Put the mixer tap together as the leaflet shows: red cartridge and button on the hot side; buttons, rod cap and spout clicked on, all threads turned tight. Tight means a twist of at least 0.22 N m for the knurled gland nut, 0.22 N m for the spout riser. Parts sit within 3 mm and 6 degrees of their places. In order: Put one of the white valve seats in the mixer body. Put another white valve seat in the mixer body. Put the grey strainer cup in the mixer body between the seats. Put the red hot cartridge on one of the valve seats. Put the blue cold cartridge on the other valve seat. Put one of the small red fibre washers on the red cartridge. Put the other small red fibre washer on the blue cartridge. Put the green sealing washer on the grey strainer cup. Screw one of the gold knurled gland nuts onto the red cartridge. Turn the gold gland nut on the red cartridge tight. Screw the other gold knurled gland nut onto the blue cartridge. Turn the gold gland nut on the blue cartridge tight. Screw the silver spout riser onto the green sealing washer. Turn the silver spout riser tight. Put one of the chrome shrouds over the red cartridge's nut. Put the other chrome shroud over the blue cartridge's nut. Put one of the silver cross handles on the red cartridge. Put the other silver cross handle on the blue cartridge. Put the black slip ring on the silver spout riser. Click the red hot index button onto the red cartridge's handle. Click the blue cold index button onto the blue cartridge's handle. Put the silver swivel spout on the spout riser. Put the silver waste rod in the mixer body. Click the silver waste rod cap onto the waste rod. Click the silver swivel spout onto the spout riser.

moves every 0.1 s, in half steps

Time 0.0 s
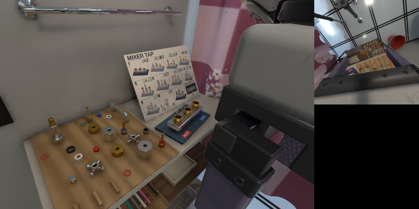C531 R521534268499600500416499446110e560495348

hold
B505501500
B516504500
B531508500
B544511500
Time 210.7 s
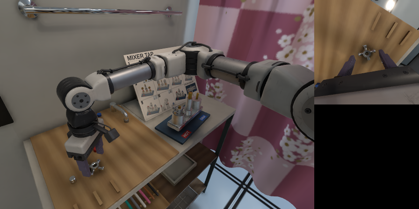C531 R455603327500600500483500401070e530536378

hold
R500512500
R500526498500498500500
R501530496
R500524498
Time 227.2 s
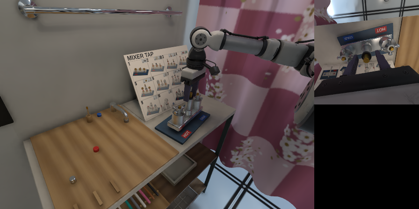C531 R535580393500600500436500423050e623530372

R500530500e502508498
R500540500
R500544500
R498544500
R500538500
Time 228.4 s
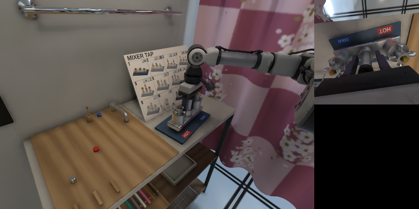C531 R535594393500600500436500423050e623537371

R500500500500500500460
R500500500500500500460
R498500498498500500490
R500500498498500500490
R500500498500516502490
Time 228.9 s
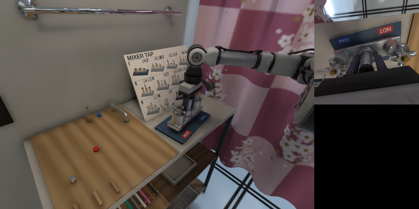C531 R535594393501600500436500423040e623537371

R498500498500546502500e502500498
R498500498500560500500
R498500498500554500500
R498500498500538500500
hold
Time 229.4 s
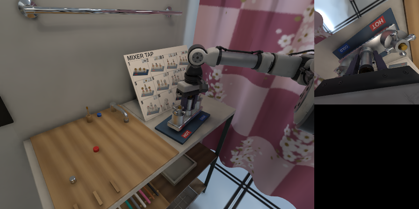C531 R535594393500600500411500454040e623537371

hold
hold
R498500498498520500500
R498500498500536500500
R498500500500536500500
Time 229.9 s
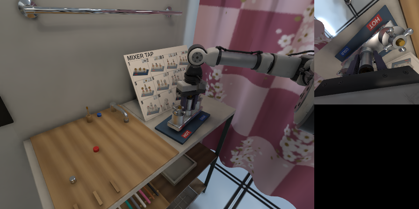C531 R535594393501600499407500464040e623538371

R498500500500528500500
R498500500500518500500
hold
hold
R498500498500502502510
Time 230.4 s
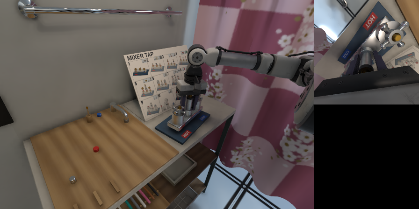C531 R535594393501600500402500478040e623539371

hold
hold
hold
hold
hold
R500496500e498490502
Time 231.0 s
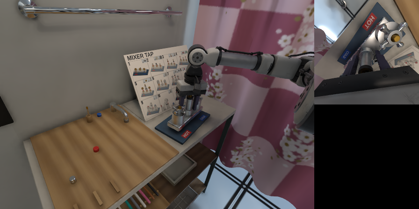C531 R535594393500600500402500479050e623539371

R500478500
R500454502
R502434502
R500424500
R498418498e493454507
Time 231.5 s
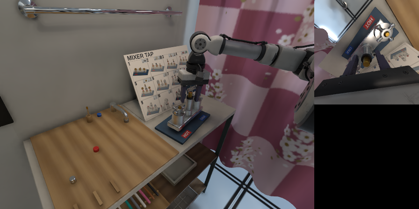C531 R535581393500600500402500479050e623532371

R489420494
R457446478500496500500
R426480460498490500500
R409506451498484498500e421492544
R405522450500480498500e417494542
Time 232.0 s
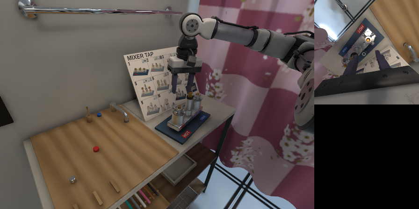C531 R522570386500600499404500472050e611525379

R406528448500478500500e408502538
R406528448500478502500e404512533
R405530450500478502500e405510527
R407530450500478502500
R408528448500476500500
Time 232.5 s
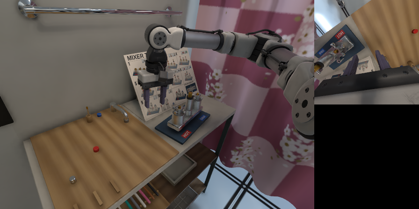C531 R497578372500600499411500453050e586527387

R406526448500476500500
R406530448500476500500e395510505
R407530450500476502500e399508498
R407530450500476502500
R408530448500478502500
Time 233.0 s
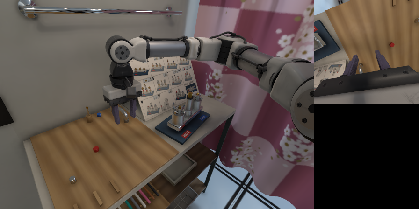C531 R472586358501600499424500435050e557530387

R409534451500480502500
R413544452500482500500e407516473
R428556460502484500500
R446566472502488502500
R470562484500494502500
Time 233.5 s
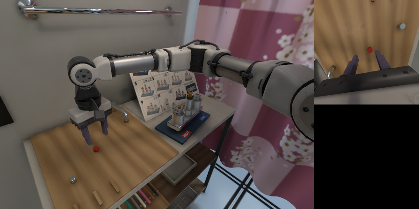C531 R451599347501600500435500424050e535537381

R489548494
R498526498
R500510500
hold
hold
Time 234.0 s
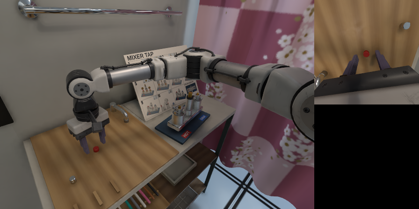C531 R449605346500600500436500423050e533541380

R500514502500500500482
R502526502e502504500
R502520500e502502500
R500506500
hold
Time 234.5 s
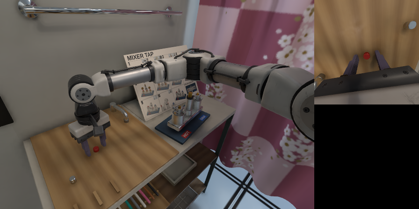C531 R449609346500600500436500424041e533541380

hold
hold
hold
R500500500500500500467
hold
hold
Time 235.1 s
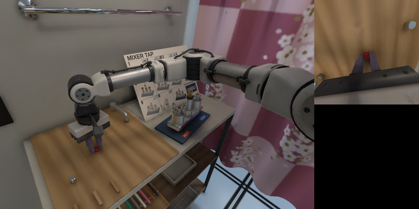C531 R449609346500600500436500423018e533541380

hold
R502488500
R502468500
R511448506
R526432513
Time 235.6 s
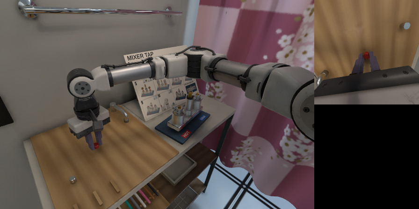C531 R450603347500600500436500423018e535539380

R547428523e549458523
R566436528
R579448535
R586460538
R592472539
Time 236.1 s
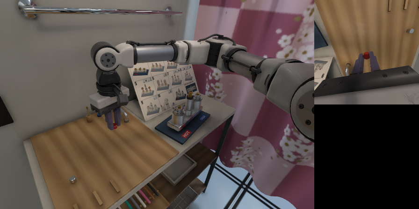C531 R466588353500600500436500423018e553531387

R592476539e603484515
R592478541e602482509
R592476541500500500500e604490501
R592476539
R592478539
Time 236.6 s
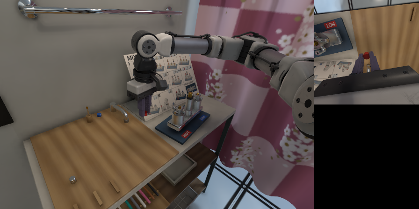C531 R493581365500600500436500423018e581529388

R592478541e603490480
R592478541e604484474
R590480539
R583486536
R566498528
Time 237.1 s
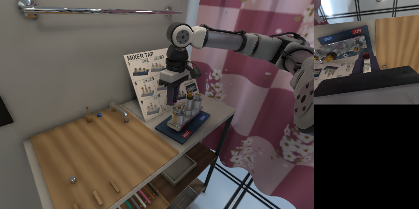C531 R517576376500600500436500423018e607527381

R543508520
R523512510
R509510504
R502506502
hold
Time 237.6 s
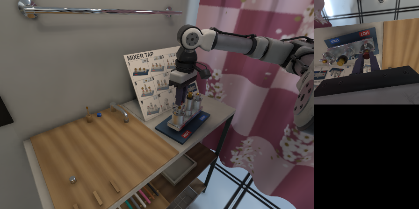C531 R523578379500600500436500423018e614529377

hold
hold
R500506498
R500512498
R500512498
R500510500
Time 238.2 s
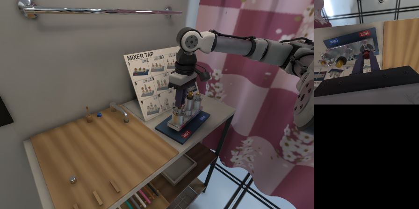C531 R523580378500600500436500423018e614530377

R500510500
R500510500
R500510500
R500510500
R500512500
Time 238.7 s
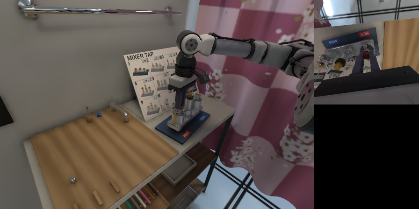C531 R523582378500600500436500423018e614532377

R500516500498500500500e504500499
hold
hold
R500510500
R500504500
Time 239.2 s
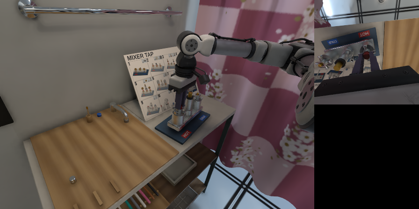C531 R523582378500600500436500423018e614531377

R500498500
R500494500
hold
hold
R500494500500500500515
hold
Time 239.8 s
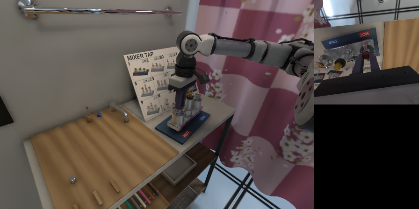C531 R523582378500600499436500423018e614531377

hold
hold
hold
hold
R494492501
R483480503
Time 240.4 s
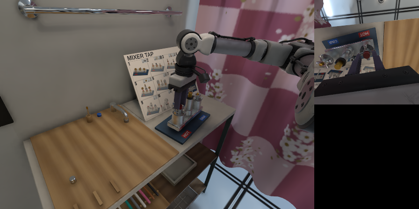C531 R523581378500600499436500423033e613530378

R460480507502500500500
R432494514504498503500
R411508520503498505500
R401516520503498505500e413502531
R399520520505498507500e414502527
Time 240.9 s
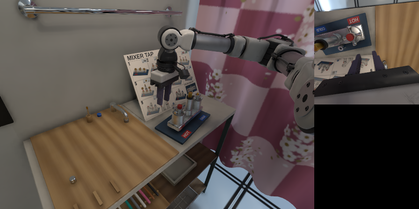C531 R504580382498600501437500423033e596529385

R398520522507496507500
R398520522507496507500
R396520522506496509500
R396522522506496509500
R396522522507496507500e416508501
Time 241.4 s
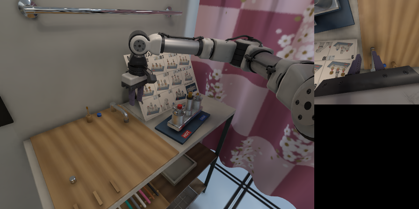C531 R480584387492600506439499421033e573532388

R396522522507498507500e415504497
R396522522506498509500e414504492
R399524520506496509500
R400528522507496507500
R411538518505498507500
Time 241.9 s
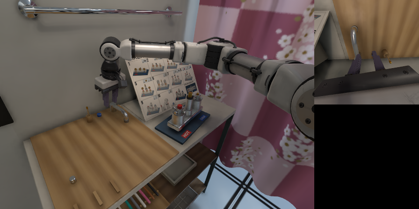C531 R452590393485598510441500419033e550535386

R426552515503498505500
R451556511503498505500
R477550506
R493534503e494512497
R498516502
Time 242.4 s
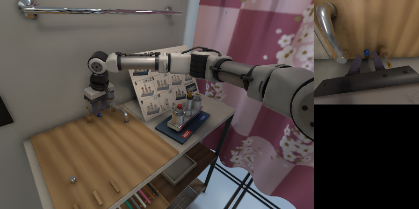C531 R438603396482598512443500418033e540541382

R500504502
hold
hold
hold
R498510502
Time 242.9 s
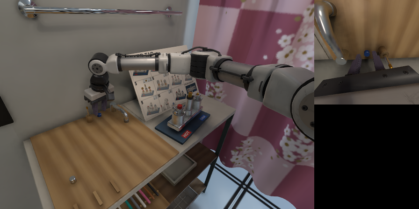C531 R438604396481597512443499418033e540541382

R495520503
R496524501
R498522502
hold
R500504500
